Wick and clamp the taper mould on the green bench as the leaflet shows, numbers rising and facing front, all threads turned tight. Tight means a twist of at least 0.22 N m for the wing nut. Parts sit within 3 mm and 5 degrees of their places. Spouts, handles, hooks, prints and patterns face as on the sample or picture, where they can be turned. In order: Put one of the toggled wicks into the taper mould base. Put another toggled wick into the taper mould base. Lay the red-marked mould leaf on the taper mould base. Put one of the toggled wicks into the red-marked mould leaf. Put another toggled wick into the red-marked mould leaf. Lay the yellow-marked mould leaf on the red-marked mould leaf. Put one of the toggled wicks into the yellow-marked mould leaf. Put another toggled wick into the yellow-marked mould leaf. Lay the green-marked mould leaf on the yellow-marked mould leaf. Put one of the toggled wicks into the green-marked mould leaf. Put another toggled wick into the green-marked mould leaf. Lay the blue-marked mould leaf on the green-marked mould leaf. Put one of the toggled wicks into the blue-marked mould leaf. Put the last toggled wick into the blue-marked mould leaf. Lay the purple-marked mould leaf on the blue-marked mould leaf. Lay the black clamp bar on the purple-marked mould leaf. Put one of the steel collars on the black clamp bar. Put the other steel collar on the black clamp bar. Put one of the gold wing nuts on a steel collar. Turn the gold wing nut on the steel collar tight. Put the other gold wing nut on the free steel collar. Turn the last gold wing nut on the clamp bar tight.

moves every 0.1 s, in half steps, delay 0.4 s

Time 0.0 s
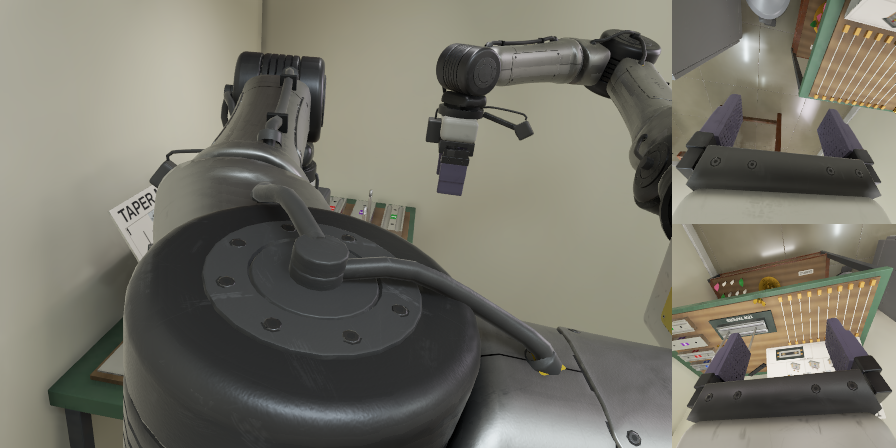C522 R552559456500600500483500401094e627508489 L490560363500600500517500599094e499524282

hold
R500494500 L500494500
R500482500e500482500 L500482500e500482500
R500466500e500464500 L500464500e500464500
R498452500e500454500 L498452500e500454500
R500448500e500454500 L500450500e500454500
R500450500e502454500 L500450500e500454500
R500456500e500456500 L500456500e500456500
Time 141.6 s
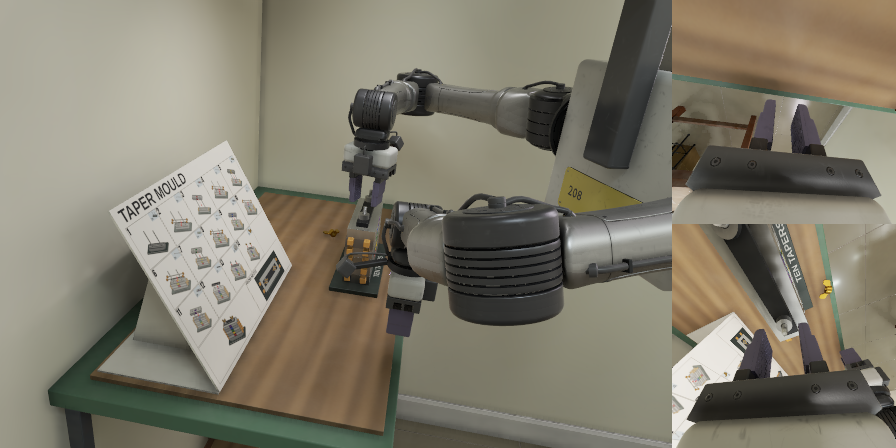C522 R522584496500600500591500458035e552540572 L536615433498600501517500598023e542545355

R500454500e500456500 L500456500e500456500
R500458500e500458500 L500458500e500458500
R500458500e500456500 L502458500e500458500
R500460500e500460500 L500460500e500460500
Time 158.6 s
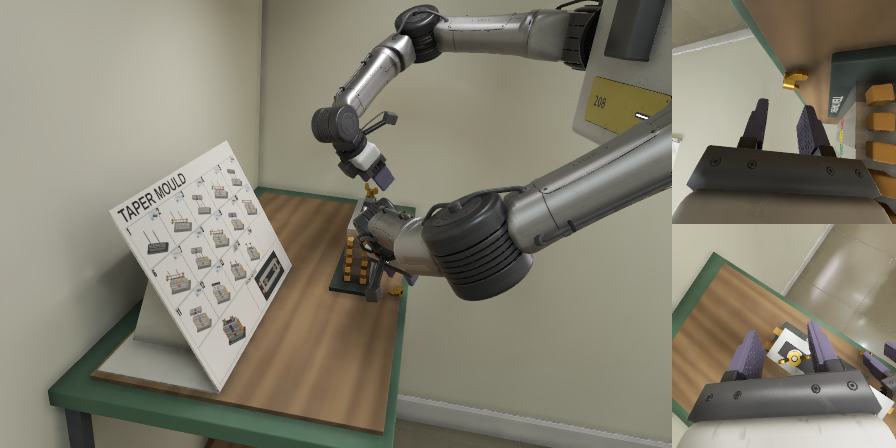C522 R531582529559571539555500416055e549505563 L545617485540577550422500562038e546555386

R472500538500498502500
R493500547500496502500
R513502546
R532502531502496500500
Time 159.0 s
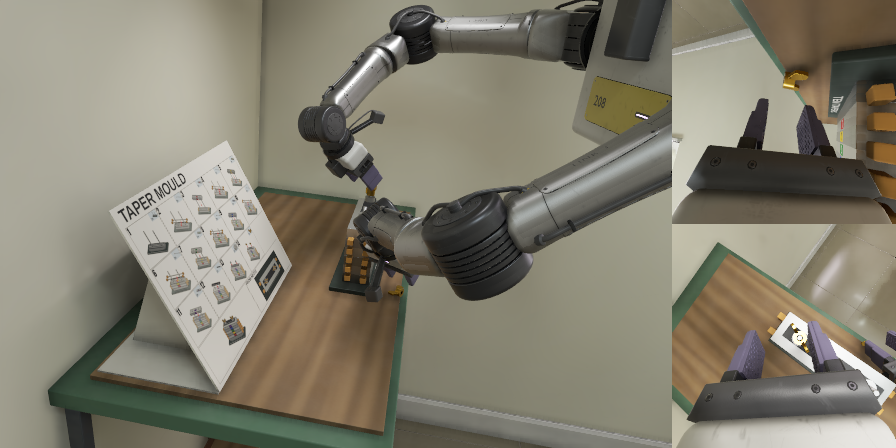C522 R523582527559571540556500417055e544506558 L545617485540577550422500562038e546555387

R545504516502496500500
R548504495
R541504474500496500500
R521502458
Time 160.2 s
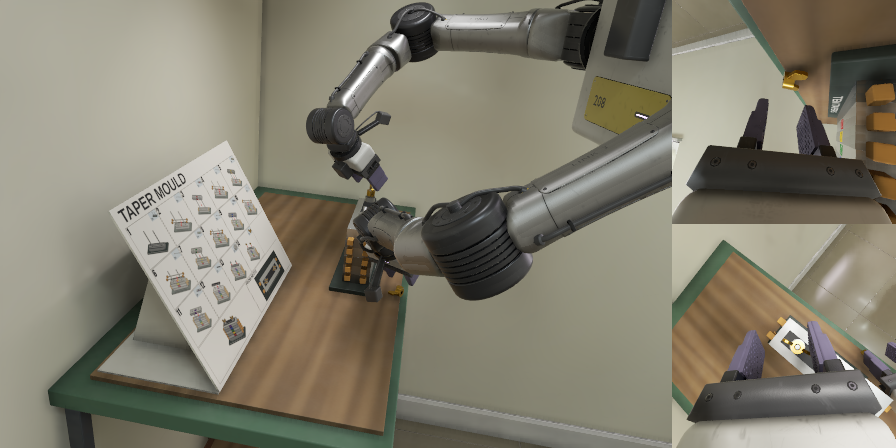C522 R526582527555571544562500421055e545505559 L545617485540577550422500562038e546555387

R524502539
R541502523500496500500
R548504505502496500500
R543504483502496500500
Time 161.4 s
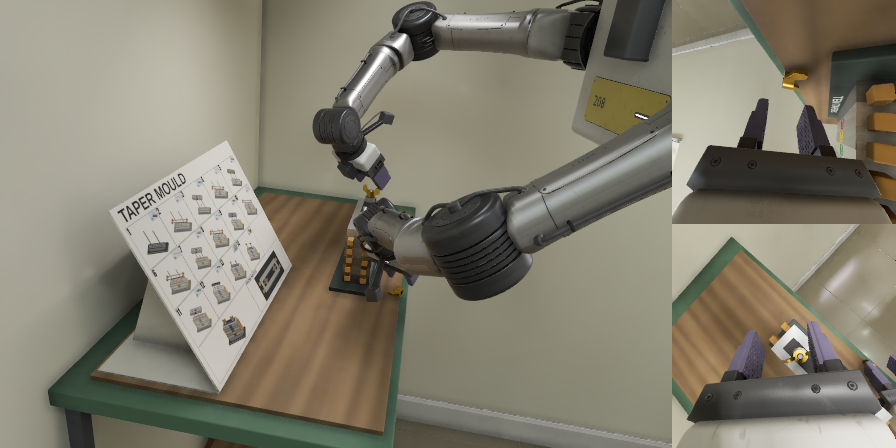C522 R528583529552571548567500426055e546504560 L545617485540577550422500562038e546555386

R493500547500496502500
R517502543
R535504533500496500500
R545504514e520492524
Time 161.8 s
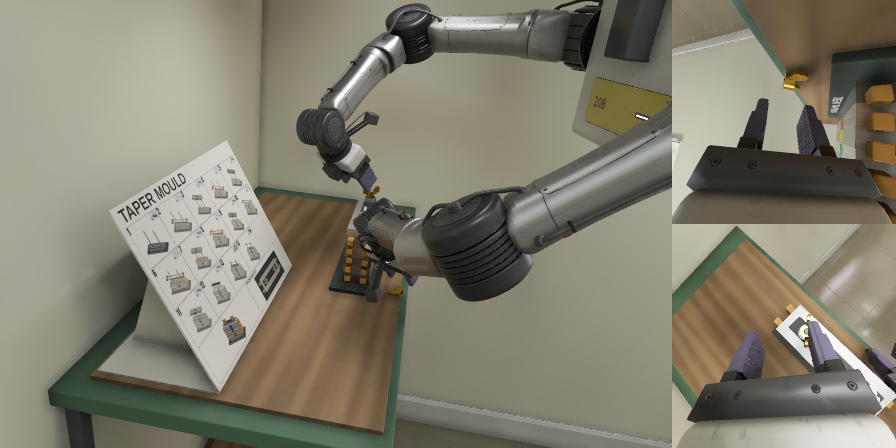C522 R520583528552570549569500428055e542505555 L545617484540577550422500562038e546555386

R548504493502496500500
R534502471
R521502458500496500500
R499502453
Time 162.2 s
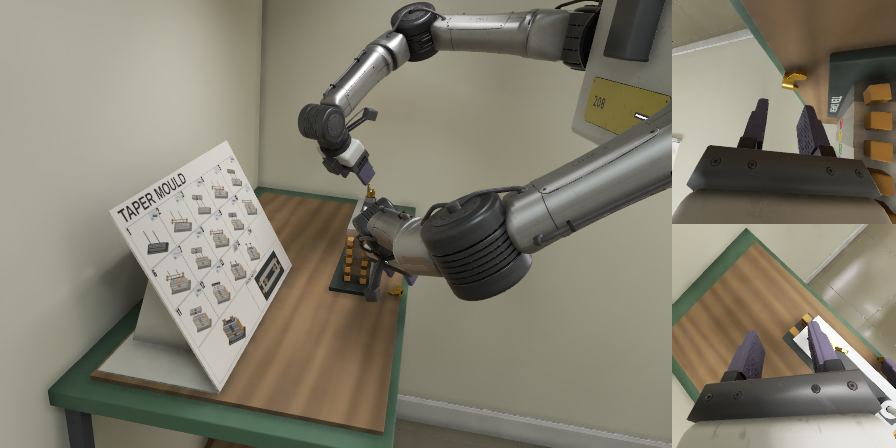C522 R521583536550571550571500429055e547504561 L545617484540577550422500562038e546555386

R479502458500498500500
R462500470500496500500
R452500489
R453500511498498500500
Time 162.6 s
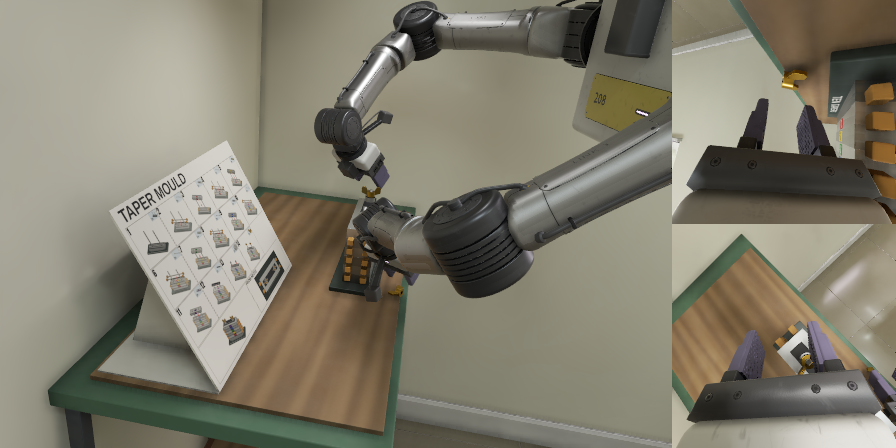C522 R528583532549571551572500431055e547504562 L545617485540577550422500562038e546555387

R463500527500498500500
R479500526
hold
hold
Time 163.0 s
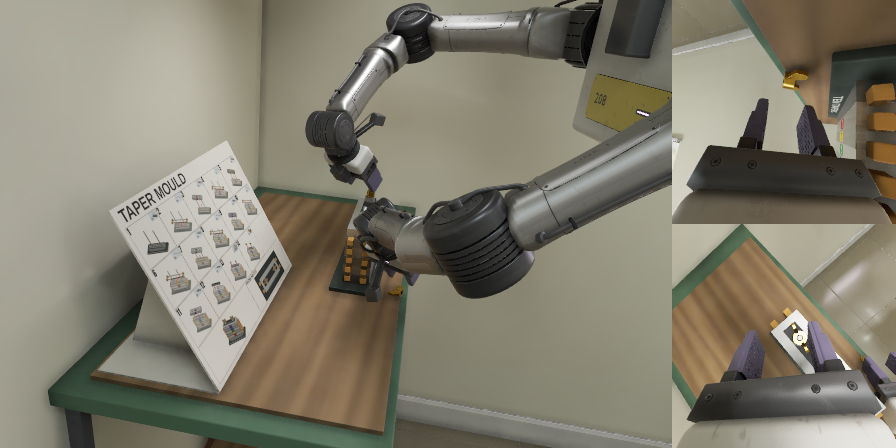C522 R522583526548571552574500433055e542505555 L545617485540577550422500562038e546555387

hold
R507500519500498500500e510490514
R513500538500496500500e519488526
R530502538500496500500e522490530
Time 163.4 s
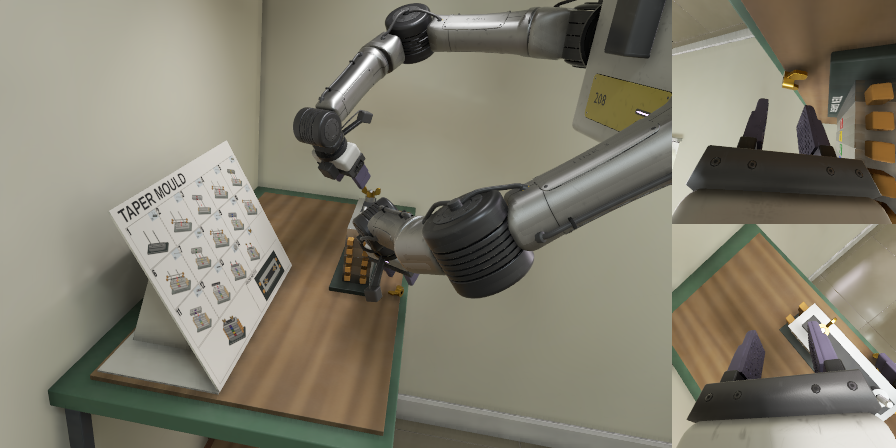C522 R517583530548570553574500433055e542505555 L545617485540577550422500562038e546555387

R543504525
R548504501500496500500
R543502481
R524502463500496500500
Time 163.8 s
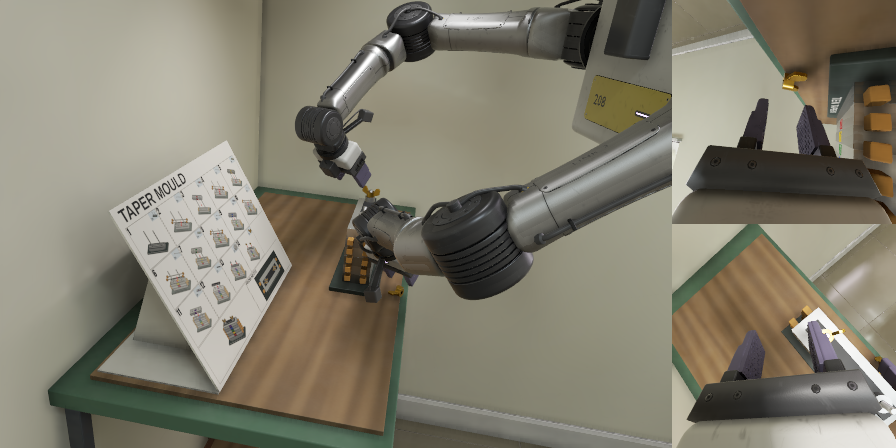C522 R518583534547571553575500434055e544504557 L545617484540577550422500562038e546555386

R507502459
R499502469500498500500
R498502484
R507502488
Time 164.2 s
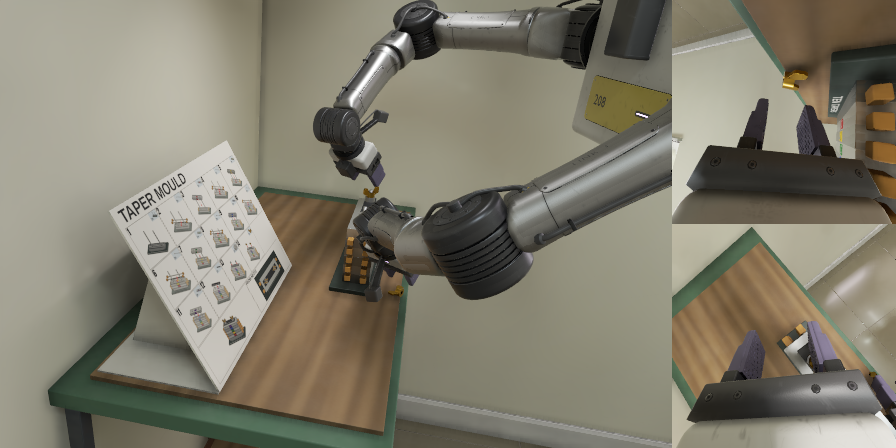C522 R527583535545571554577500436055e547503562 L545617485540577550422500562038e546555387

R515504484
R510514481
R501522485
R497516495
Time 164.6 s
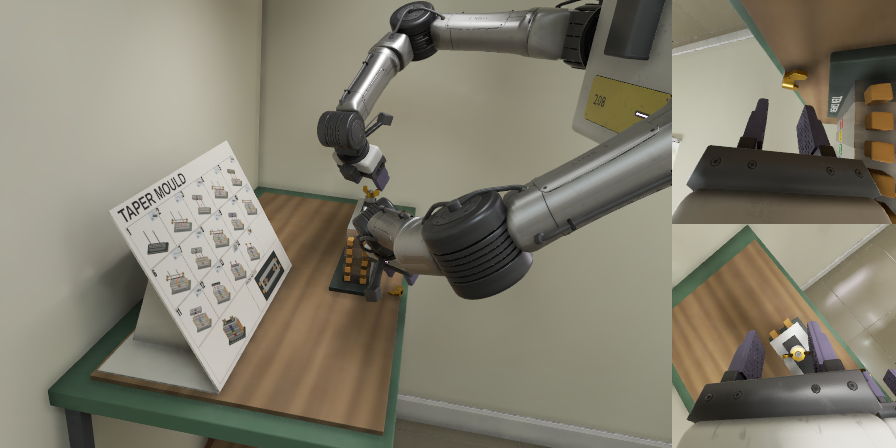C522 R528583529544571555578500437054e545504559 L545617485540577550422500562038e546555387

R498506499
hold
R500500500500500500475
hold
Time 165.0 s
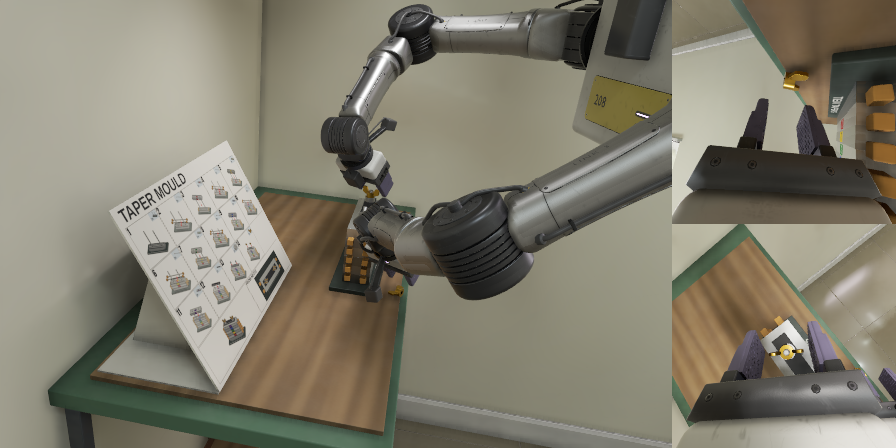C522 R529586526545571555578500437055e544506557 L545617484540577550422500562038e546555387

hold
hold
hold
hold
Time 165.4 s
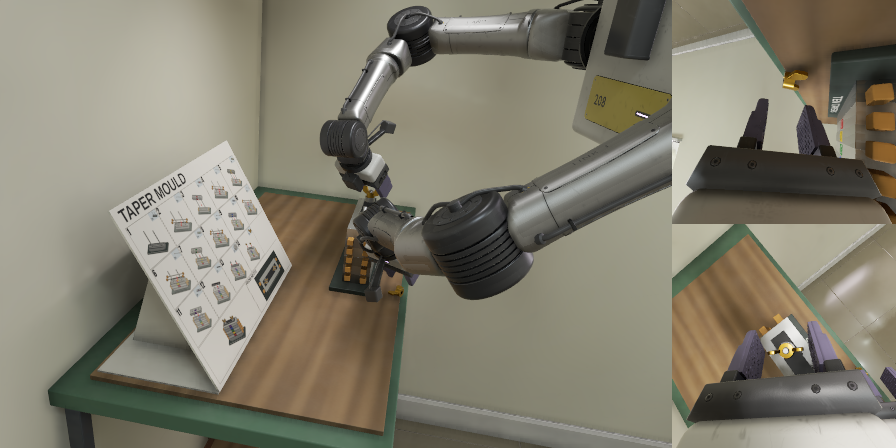C522 R529587526544571555578500437055e544507557 L545617485540577550422500562038e546555387

R500500500500502500500
R500500500500516500500
R501500498500532500500
R501500498500540500500
R501500498500542500500e506504507
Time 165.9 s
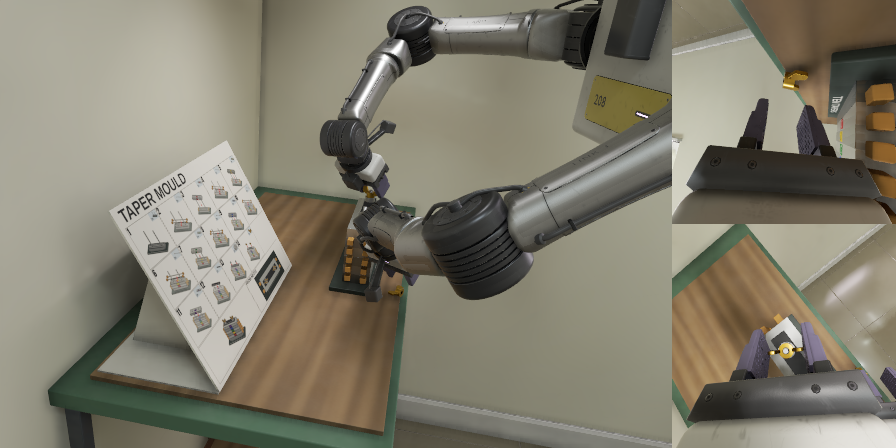C522 R529587526545571555578500437041e544507557 L545617485540577550422500562038e546555387

R501500498500542500500
R501500498500538500500
R500500498500524500500
hold
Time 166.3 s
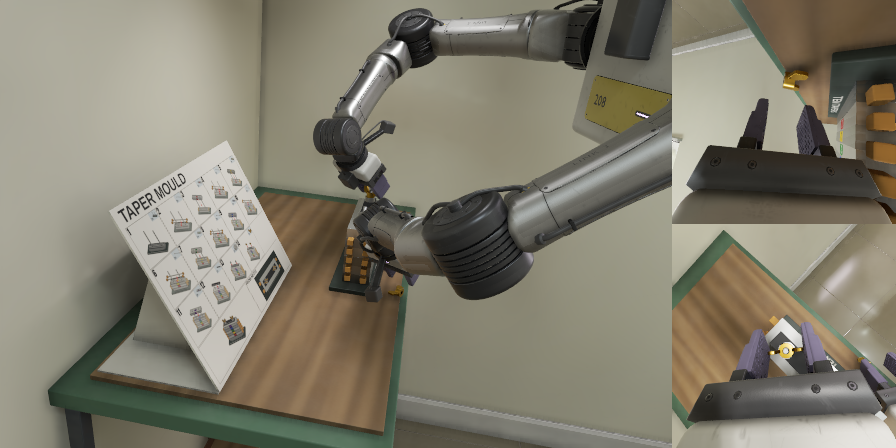C522 R530587525554571546565500424041e545508558 L545617485540577550422500562038e546555387

R498500500500504500500
hold
R498500500500506500500
R500500498500518500500
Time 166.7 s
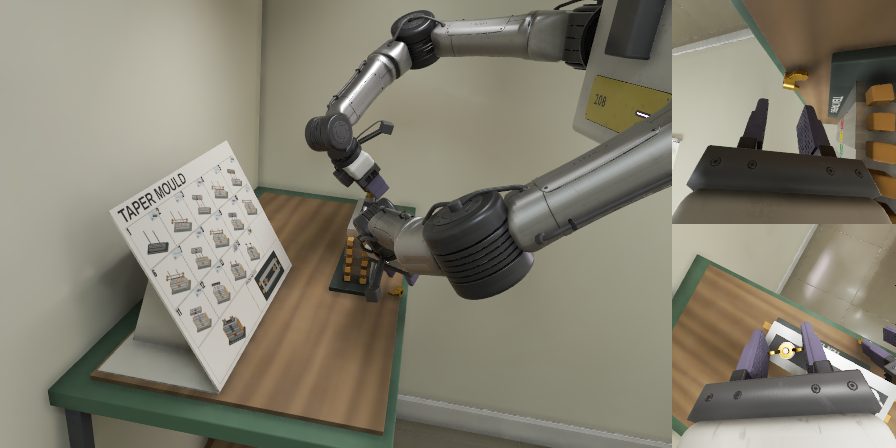C522 R530587525563571532545500411041e547508560 L545617485540577550422500562038e546555387

R500500498500534500500
R499500496500542500500
R499500496500542500500
R499500496500542500500
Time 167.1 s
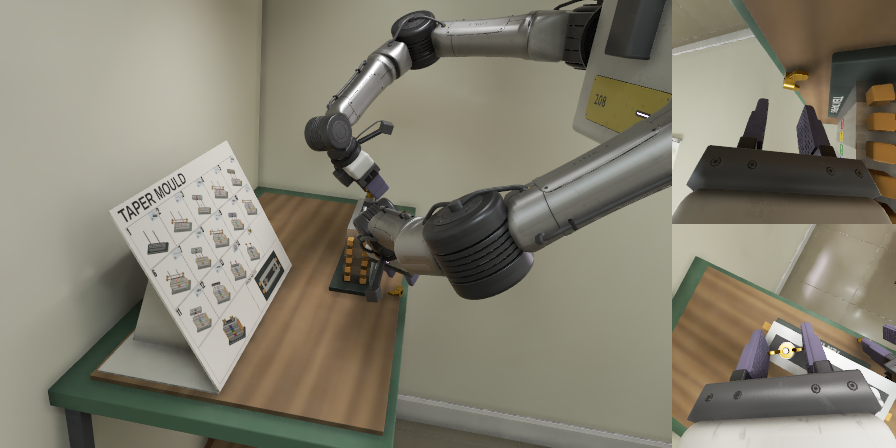C522 R530587525564571531543500410041e547509560 L545617485540577550422500562038e546555387

R499500496500544502500
R499500496500542502500e517498519
R500500498500538500500
R500500498500534500500
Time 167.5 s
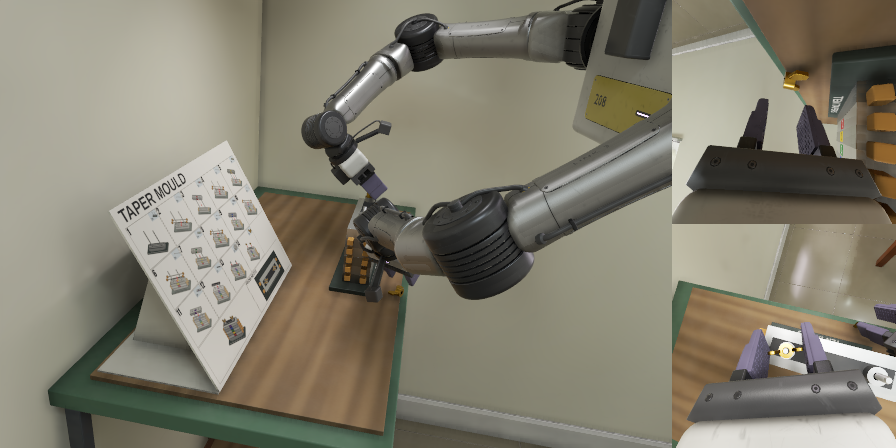C522 R530587524570570514519500402041e549510563 L545617485540577550422500562038e546555387

R498500499500532500500
R498500499500526500500
R498500500502520500500
R500500500502512500500
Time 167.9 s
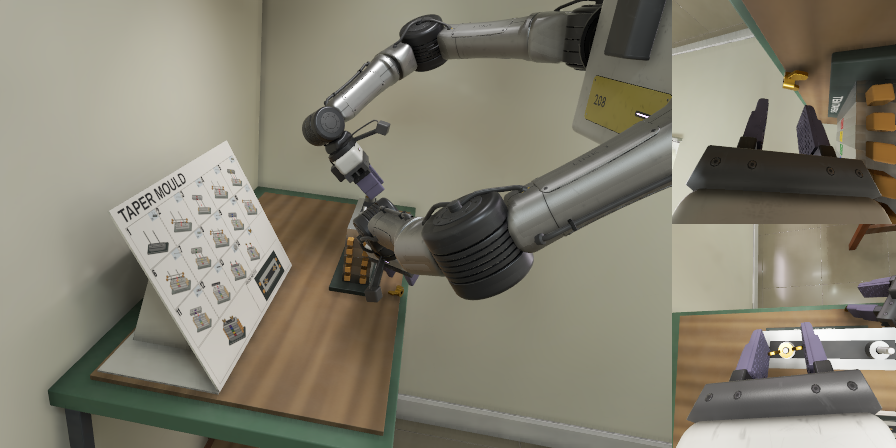C522 R530587523570571494492500400041e553510567 L545617485540577550422500562038e546555387

hold
hold
R500500502500502500515
hold
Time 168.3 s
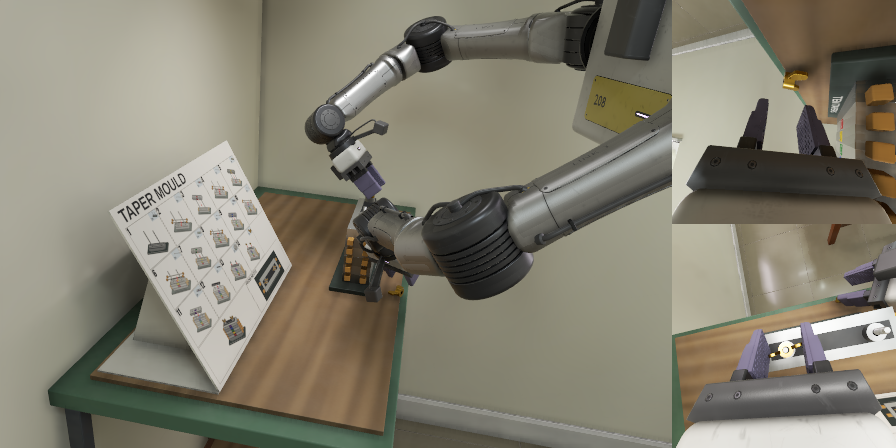C522 R530587522568571482475500403040e556511570 L545617484540577550422500562038e546555387

hold
hold
R500500500
hold
R501486498
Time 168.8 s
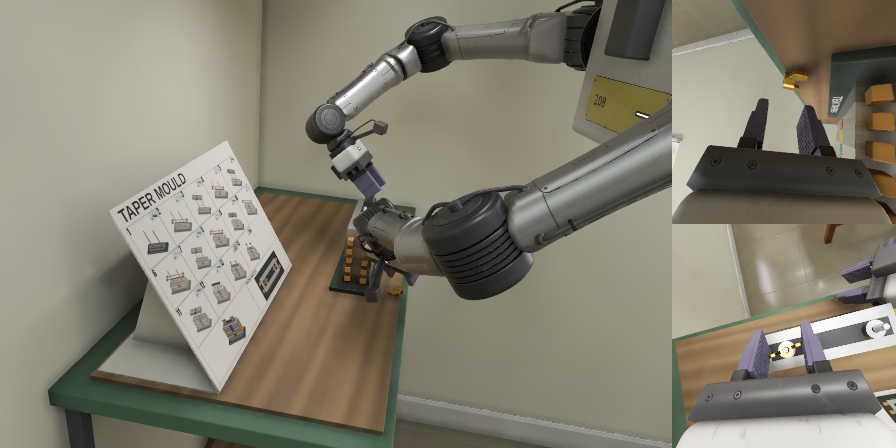C522 R530587522568571481473500404041e556511570 L545617484540577550422500562038e546555387

R506462499
R522456513
R544472537
R548492571e556482544
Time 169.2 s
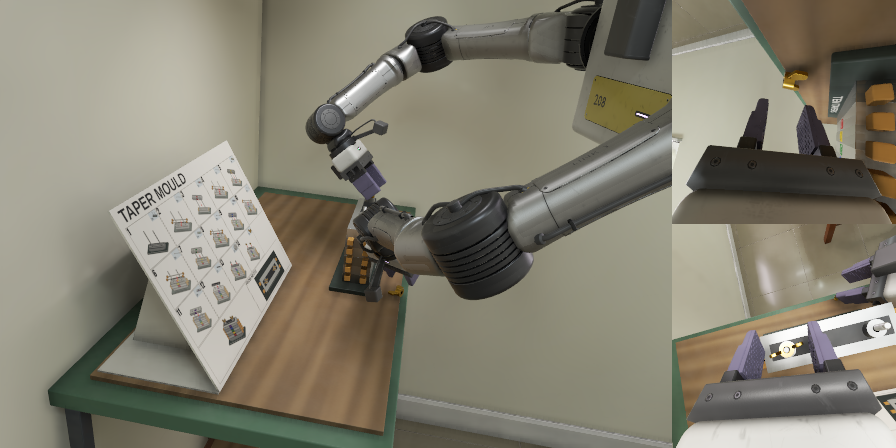C522 R530587522568571481472500404055e556511570 L545617485540577550422500562038e546555387

R530502600
R509506615
R500508619
R499508614
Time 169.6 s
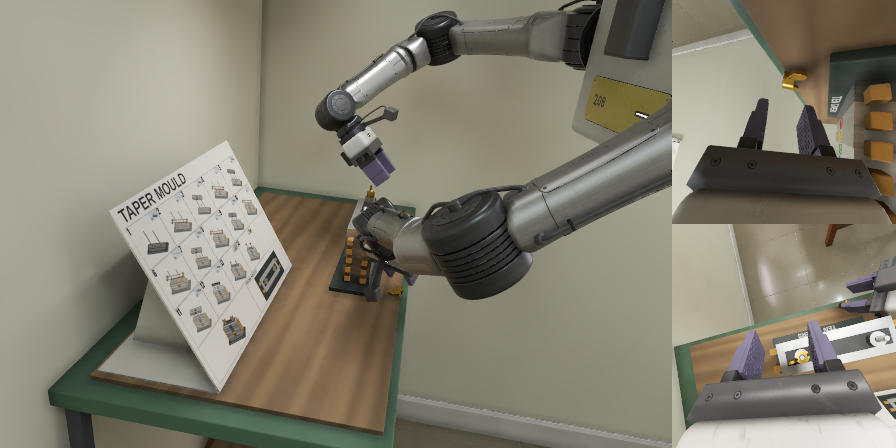C522 R536580527568571480472500404055e562507575 L545617485540577550422500562038e546555387

R499508599e519498510
R498506579e507496504
R497504556
R498504533
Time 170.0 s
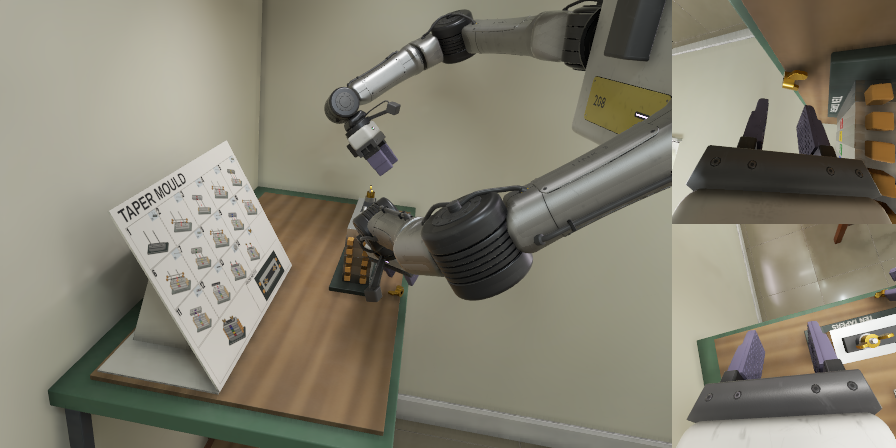C522 R539581552568571480472500404055e573506583 L545617485540577550422500562038e546555386

hold
hold
hold
hold
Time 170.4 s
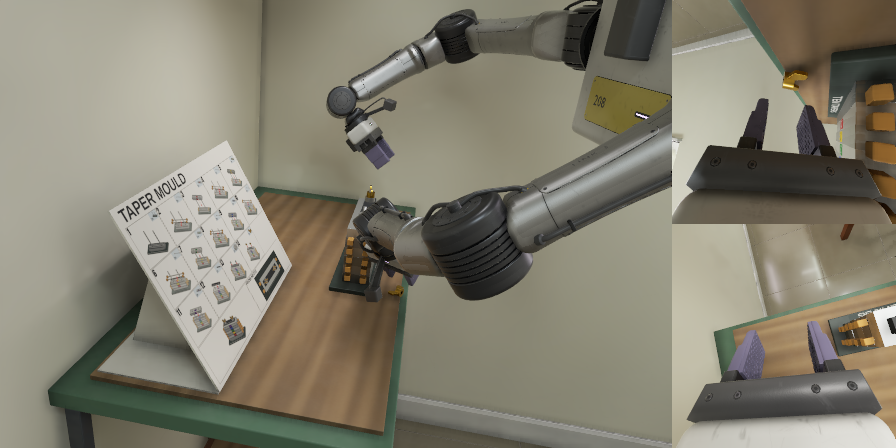C522 R539582567568571480472500404055e576505584 L545617485540577550422500562038e546555386

L500516500
L500534500500498500500
L502538501
L502528501
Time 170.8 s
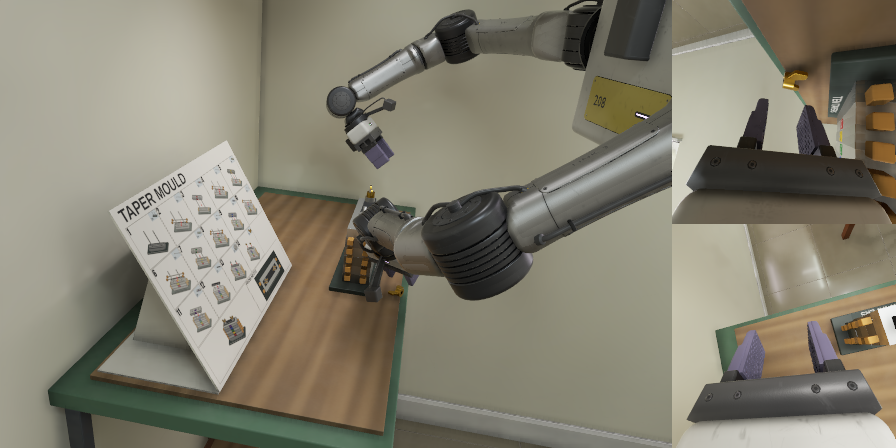C522 R538582568568571480472500404055e576506584 L545617485540577550422500562038e546555386

L500516500
hold
hold
L500498500500500500462
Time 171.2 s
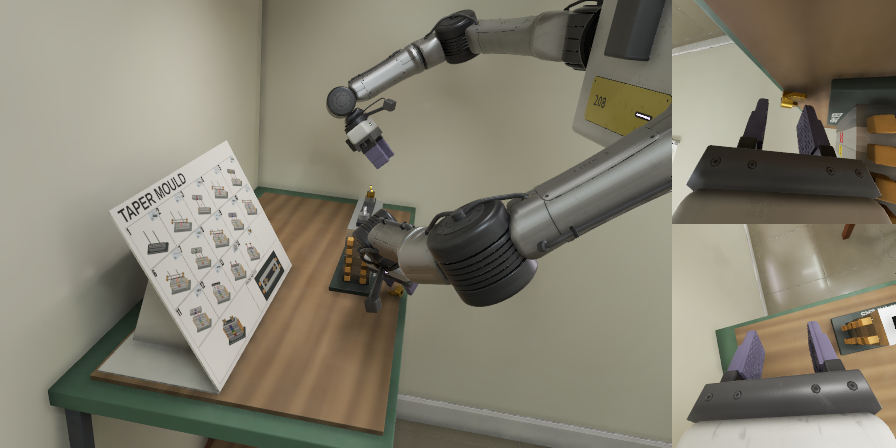C522 R539582568568571480472500404055e576506584 L545623485540577551421500562038e548558388

hold
L500500500
hold
hold
hold
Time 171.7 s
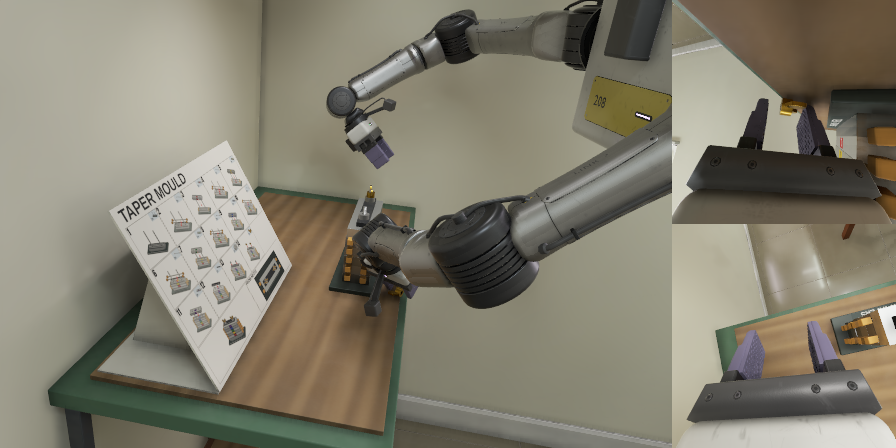C522 R538582568568571480472500404055e576506584 L545624485540577551421500562038e549559389

hold
hold
L500500498
L491488488500496500500
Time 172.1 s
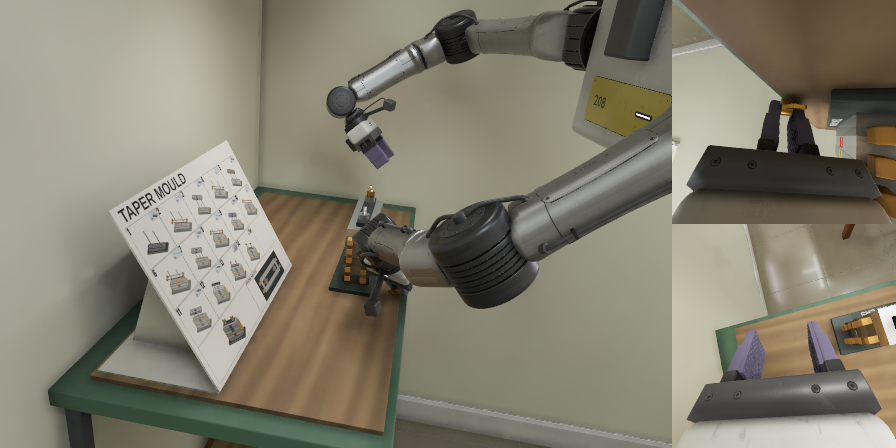C522 R538582568568571480472500404055e576506584 L545624485540576551421500562011e549559389

L481476474500492500500
L463480451500486502500
L451492436500482500500e493486436
R500500500 L442500430500478500500e497488437
L433502438500476500500e500490449
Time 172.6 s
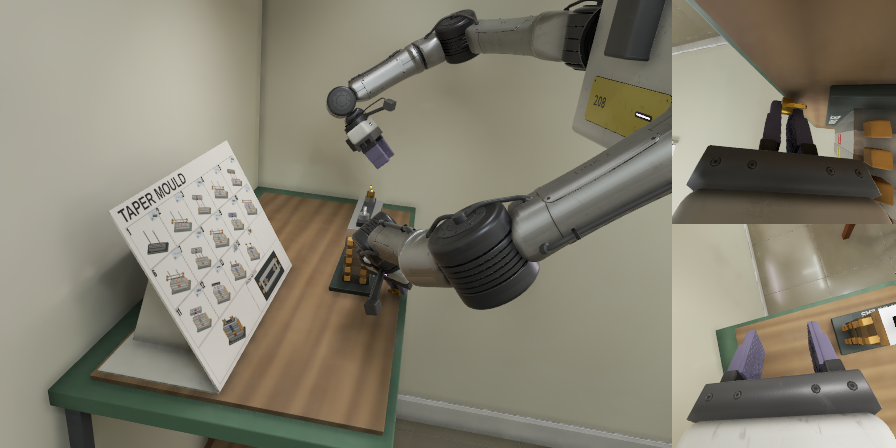C522 R539582568568571480472500404055e576506584 L544622483539577551420500560011e549558387

L421502464500472500500e498494476
L411502489500470500500e495496505
L407500514500472500500e492496535
L411500530500474500500e490494554
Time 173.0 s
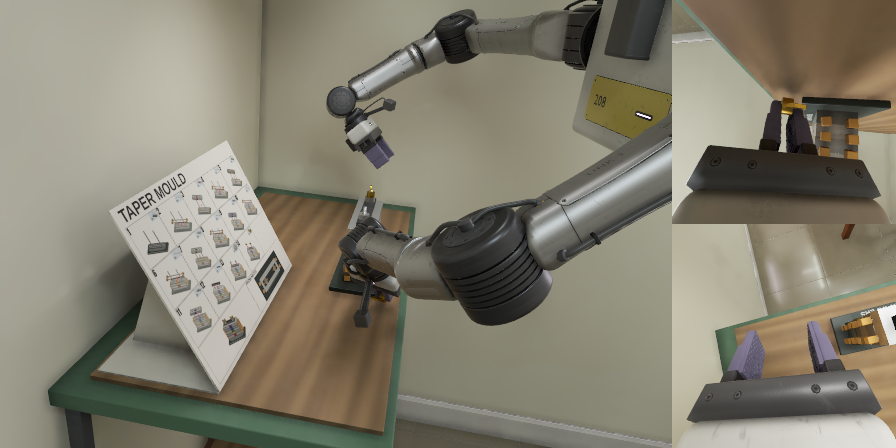C522 R538582568568571480472500404055e576505584 L533621470531577556412500548011e547555375

L419500538500476500500
L429500540500478502500
L446500534500484502500
L463500525499490502500
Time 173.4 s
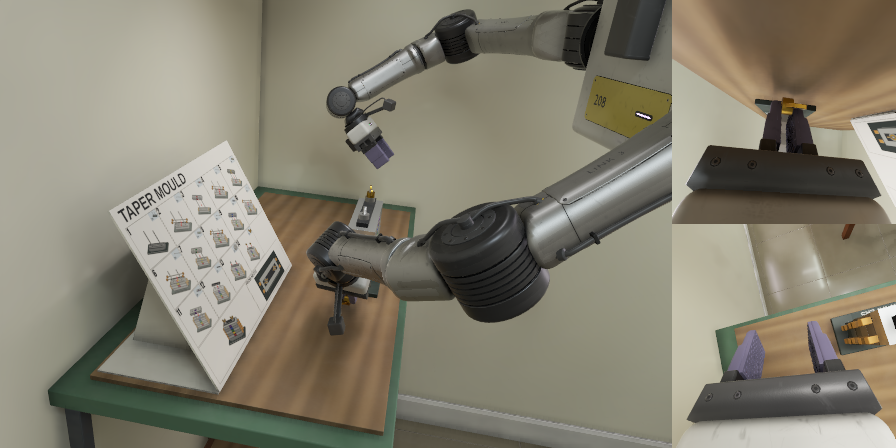C522 R538582568568571480472500404055e576506584 L515621469519576562404500529011e546554375

L481502513498494500500
L493500506500498500500
hold
hold
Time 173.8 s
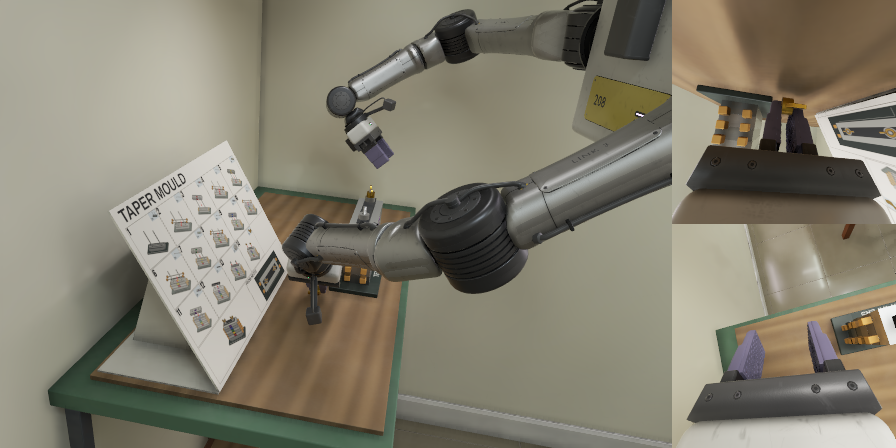C522 R538582568568571481472500404055e576506584 L501621476510576564401500516011e545554388

L502512500
L502522500500500500527
L502516501
L502504501
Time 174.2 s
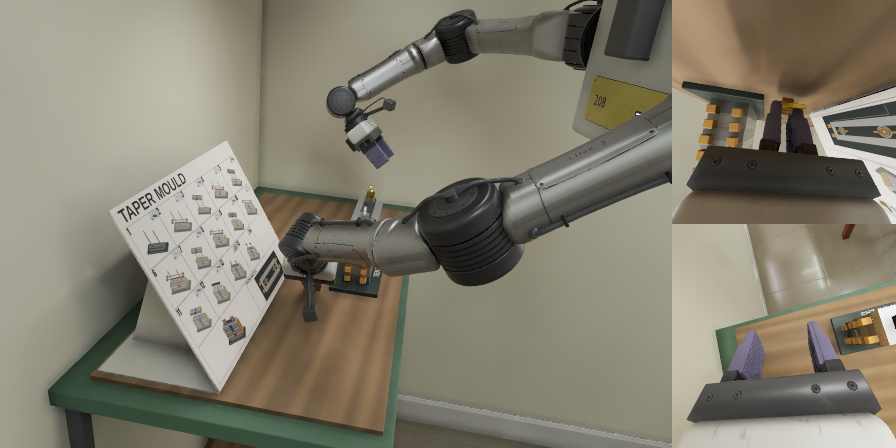C522 R538582568568571480472500404055e576506584 L499621477509577564401500514011e545553392

hold
hold
hold
hold
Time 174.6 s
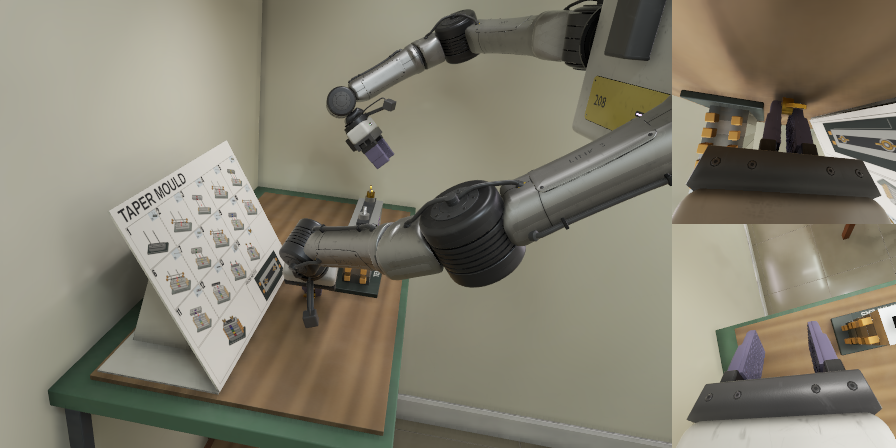C522 R538582568568571480472500404055e576506584 L500624477509576564401500514011e546554393

hold
L500496500
L500476500
L504450499
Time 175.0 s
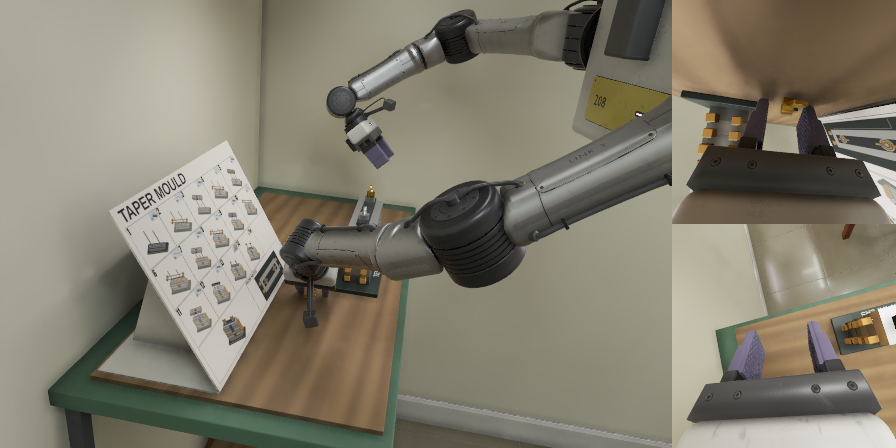C522 R538582568568571480472500404055e576506584 L500624477509577564401500514038e546555393

L527434491500508500500e475468440
L558430484500516500500
L589440476500524500500
L609454474500528500500
L617462472500532498500e499484436
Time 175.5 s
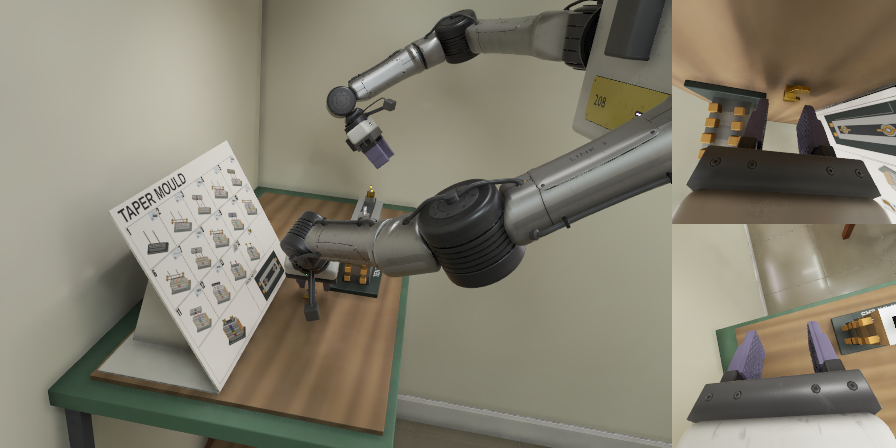C522 R538582568568571480472500404055e576506584 L500619477509577564401500514038e544553389

L616464470500532498500e499484445
L614466470500532498500e501486452
L614468470500532498500e503488460
L603470473501528498500e503490470
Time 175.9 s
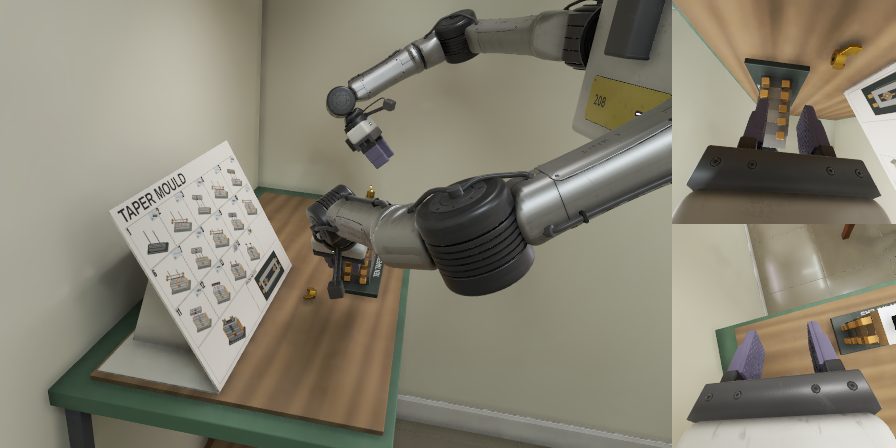C522 R538582568568571480472500404055e576505584 L517606473518577561404499529038e541547373

L585476477502524500500
L562482483500518500500
L543488490500514498500
L522494497
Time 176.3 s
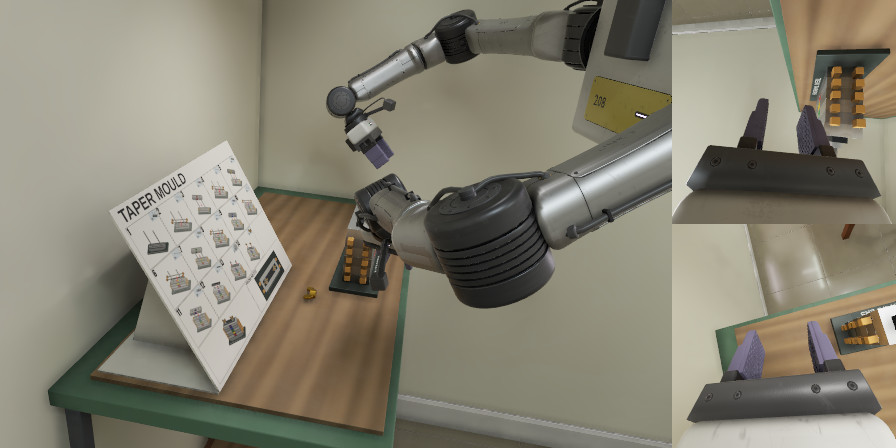C522 R538582568568571480472500404055e576506584 L541599466532577555413500550038e541544363

hold
L502500500
hold
R497502497
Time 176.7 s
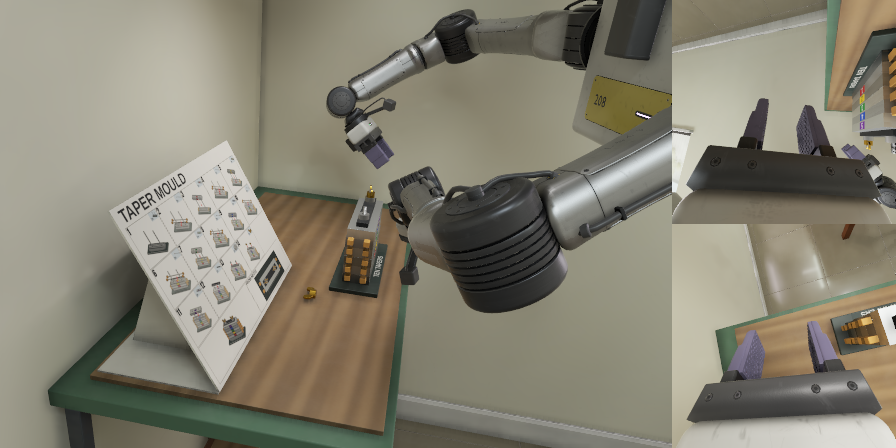C522 R538582568568571480472500404055e576505584 L555595462539577551421500561038e542542359

R481508482500498502500
R462516464501498506500
R442524440502498508500
R430530424502496510500
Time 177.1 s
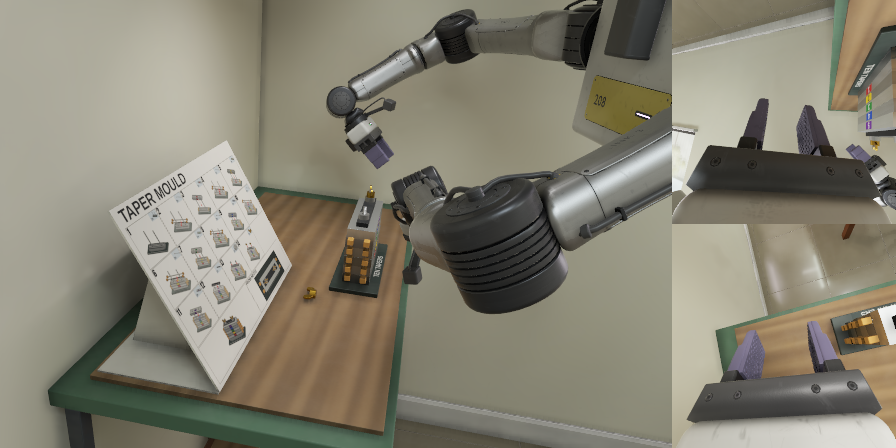C522 R538582568568571480472500404055e576505584 L557594462540576551422500562038e542543359

R427536413502496510500
R430536408503496512500
R436538404501496512500e436520439
R439538400501496512500
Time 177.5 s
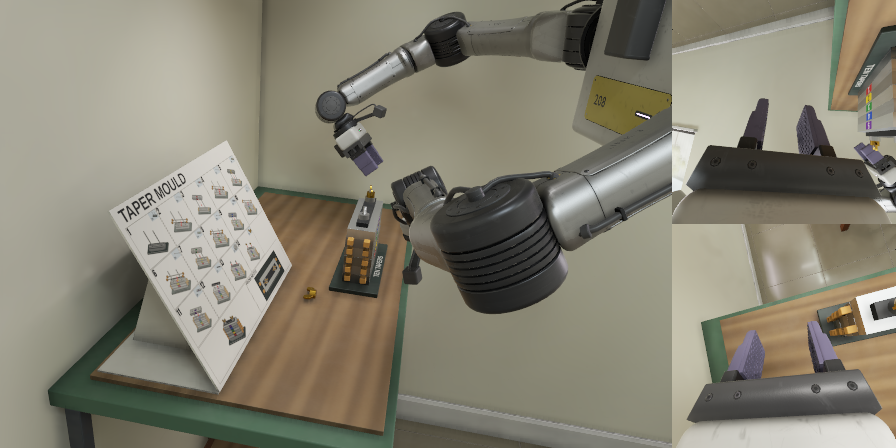C522 R529586558565574482474500403055e569507580 L557594462540576551422500562038e542543359

R444538398503496512500
R452538394503496512500
R460538393503496512500e452524429
R465538389503496512500e455522424
